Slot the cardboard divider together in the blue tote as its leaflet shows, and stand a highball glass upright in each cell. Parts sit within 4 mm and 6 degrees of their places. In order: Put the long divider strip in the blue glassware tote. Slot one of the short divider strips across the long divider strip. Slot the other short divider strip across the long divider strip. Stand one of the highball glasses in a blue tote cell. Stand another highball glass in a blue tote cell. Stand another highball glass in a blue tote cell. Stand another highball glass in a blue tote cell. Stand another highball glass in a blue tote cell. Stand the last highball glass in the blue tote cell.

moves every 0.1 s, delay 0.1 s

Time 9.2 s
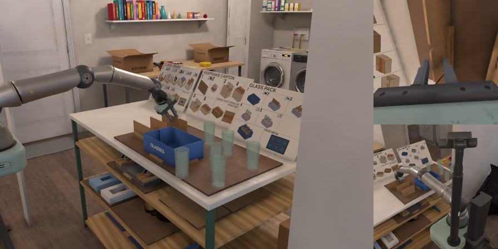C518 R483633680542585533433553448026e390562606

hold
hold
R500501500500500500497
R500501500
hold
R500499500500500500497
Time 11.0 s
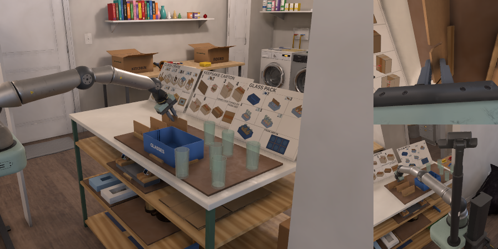C518 R483632680541585532433553448015e390562606

R500492500500500500500
R499495500
R500498500
hold
R501500500500500500497
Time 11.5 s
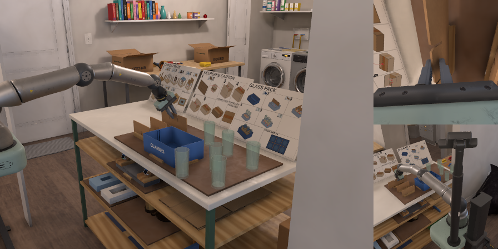C518 R483629679541585532432552448014e390559606

hold
hold
hold
R501499500500500500493
R500498500500500500493
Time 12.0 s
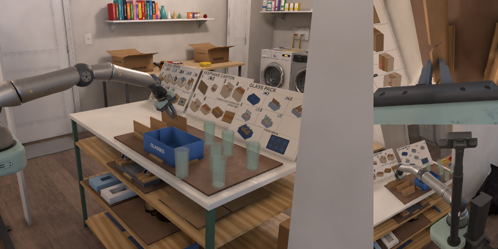C518 R483629679541586532432552448013e390560606

R501497501500500500494
R499497499499500501495
R498496498499500501495
R497494497499500501500
R493486495498500502500
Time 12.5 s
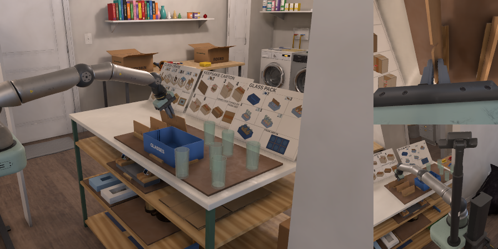C518 R480628677536589528430545445007e390560606

R490480492497501504500
R493474489497500505500
R499476483497500505500
R503480468496500505500
R504483454496500505500
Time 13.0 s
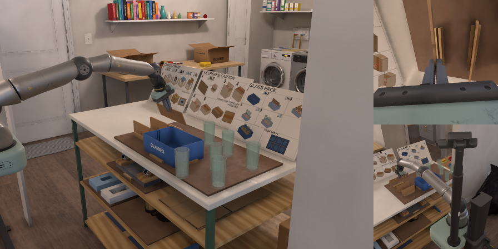C518 R478618672529593523426537444003e389552603

R505486447496500506500
R504487447495500506500
R504487448495500506500e506481473
R504487447495500506500
R505488445495500506500
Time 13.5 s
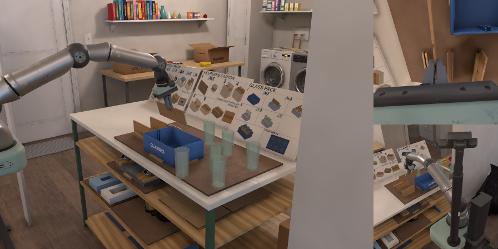C518 R480609645520597515423525441003e392537590

R505487447495500506500
R505487447496500506500
R505487447496500506500
R504490447495500507500
R504495451495500507500
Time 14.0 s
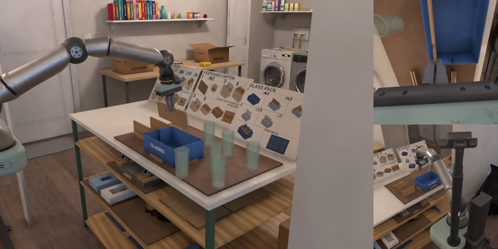C518 R483602614509599507421511439003e395531577

R502507467496500505500
R501517484497500504500
R500514495
R501505498
R499500499499500500500
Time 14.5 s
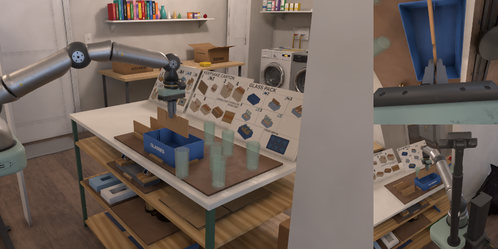C518 R484606599500600501421500439003e398535572

hold
R500502501
R501507500499500499500
R501515501498500499500
R500518501498500499500
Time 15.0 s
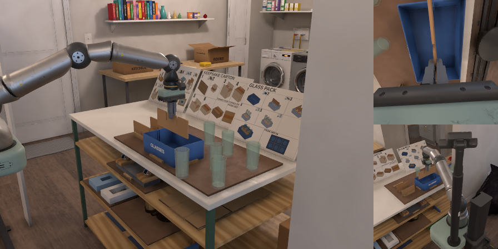C518 R484607599500600500421500439003e399536572

R500517500
R500517500
R500521500
R500524500
R500526500
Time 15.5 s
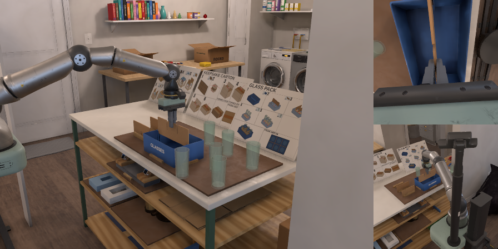C518 R484618599501600498421499439003e400539574

R500526500
R500526500
R500520500
R500514500
R500507500
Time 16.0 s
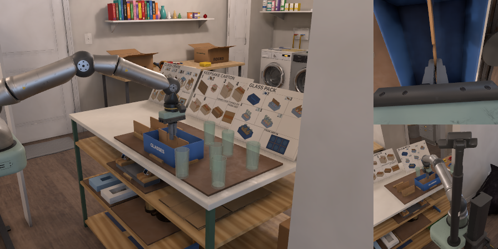C518 R484630599501600498421499439003e402544574

hold
hold
R500502500500500500523
hold
hold
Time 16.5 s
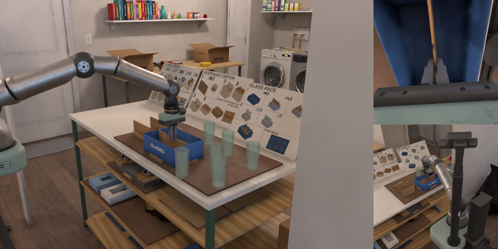C518 R484633599501600498421500439021e402545574

hold
R500492500
R501480500
R497472508
R491474523
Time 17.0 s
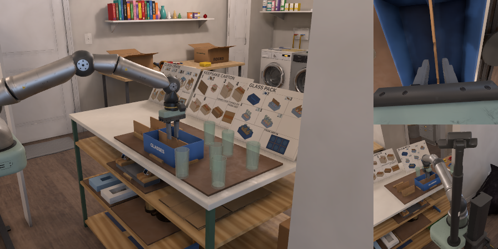C518 R484629599501600498421500439026e401543574

R487482538501500499500
R483492546
R481499550
R481501552501500500500
R482501552
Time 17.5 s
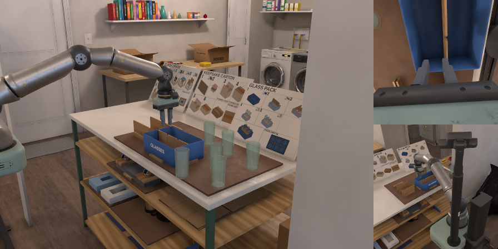C518 R476621622502600499421501439026e396539584

R481501552501500499500e493510522
R481502552
R482500551501500500500
R482501552502500500500
R482501551
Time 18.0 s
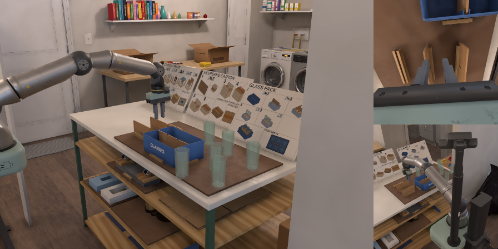C518 R465621651503600501421503439026e391546597

R484504542501500499500
R489512528
R495512514
R499507505
hold
